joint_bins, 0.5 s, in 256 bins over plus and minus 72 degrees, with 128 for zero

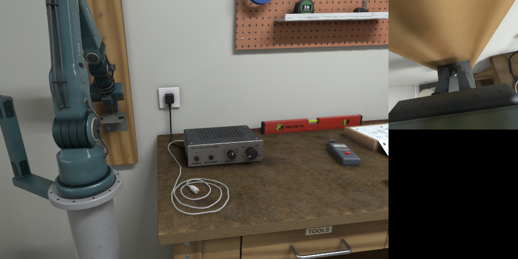R joints -31 6 142 -3 -7 -5, 332 221 1006, 52 38 -77, 60 -80 0, 19. Camera -396 -538 1271, 82 46 -34, 48 -88 -3

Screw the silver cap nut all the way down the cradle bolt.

160 139 117 80 153 61 45
